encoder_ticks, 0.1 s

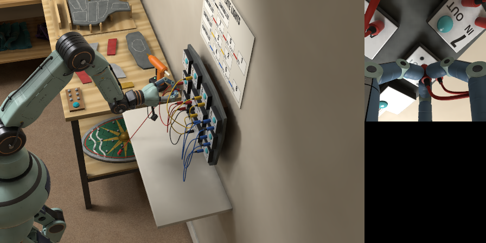R joints -16 39 117 13 -68 -110, 651 144 1054, 99 8 -8, -10 96 -24, 7, tips 0 -11 131, 11 4 132, -11 6 133. Torso joints 304. Base. Camera 168 -1186 2425, 24 63 -74, 95 -31 5
1863,2493,3380,2190,1276,801,7,0,-11,131,11,4,132,-11,6,133,304,0,0,2048

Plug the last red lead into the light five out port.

1863,2494,3380,2192,1276,801,0,0,0,123,-7,-4,118,7,-4,119,304,0,0,2048
